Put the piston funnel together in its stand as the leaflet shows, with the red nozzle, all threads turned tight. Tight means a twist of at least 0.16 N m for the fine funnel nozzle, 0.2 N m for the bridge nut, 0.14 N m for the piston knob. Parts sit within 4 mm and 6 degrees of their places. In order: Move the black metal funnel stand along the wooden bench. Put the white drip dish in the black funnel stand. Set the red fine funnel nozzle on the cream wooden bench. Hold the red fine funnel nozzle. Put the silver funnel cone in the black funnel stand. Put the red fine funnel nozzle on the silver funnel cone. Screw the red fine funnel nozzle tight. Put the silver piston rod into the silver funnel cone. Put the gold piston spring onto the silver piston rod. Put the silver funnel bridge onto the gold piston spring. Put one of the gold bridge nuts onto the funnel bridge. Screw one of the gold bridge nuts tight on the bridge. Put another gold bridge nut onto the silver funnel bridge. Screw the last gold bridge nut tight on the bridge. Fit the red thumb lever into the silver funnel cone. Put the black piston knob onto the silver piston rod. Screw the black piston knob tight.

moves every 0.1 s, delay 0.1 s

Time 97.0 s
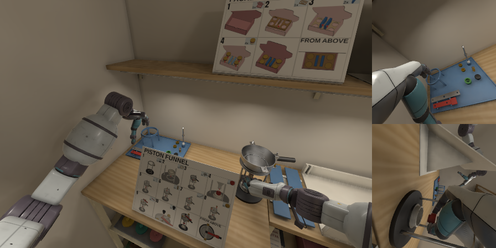C532 R578655366505549587401494509015t523533653i523581655m509556578e664583233 L437618417493600501486500401119t522530642i530354643m505354644e386618303

R499497502
hold
R500498500t500515497
R499499499
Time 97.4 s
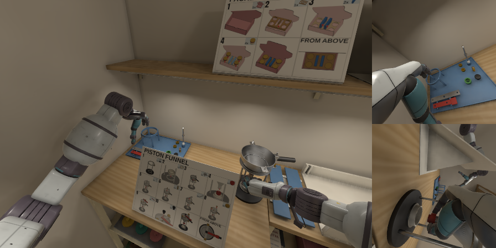C532 R578654367507548587401496510015t523533653i523581655m509556578e664583234 L437618417493600501486500401119t522530642i530354643m505354644e386618303

R500499499
R501499499
R502499499
R502499500
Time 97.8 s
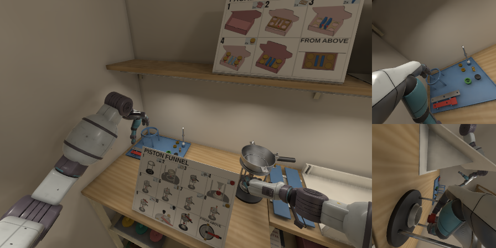C532 R578653366507548587401496510016t522532653i523581655m509556578e664583233 L437618417493600501486500401119t522530642i530354643m505354644e386618303

R501499501
R500499502
R499499502
R499499501
